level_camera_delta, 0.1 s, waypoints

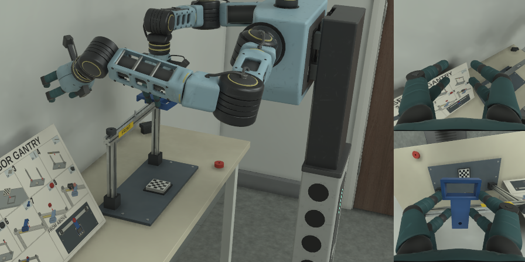R -81 636 1683, 1 100 1, -43 1 -90, 56, tips 19 -34 130, 19 38 131, -19 24 130, -19 -21 129. L -301 523 1413, -52 57 64, 78 0 63, 38, tips 18 27 131, 19 -27 131, -19 -27 131, -19 27 131. Base. Camera 924, 2 40 92, 100 -4 0

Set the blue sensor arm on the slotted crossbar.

R476506481499490502485t500535487i500447476m500457474r500539476 L501500501499500500500i500500501m500501500r500500500 B500500500
